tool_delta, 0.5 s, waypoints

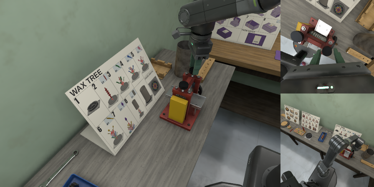R 197 420 575, 0 100 -1, -2 1 100, 44. Camera 626, -3 69 72, 100 5 0

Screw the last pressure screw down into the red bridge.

R469456455500500436546
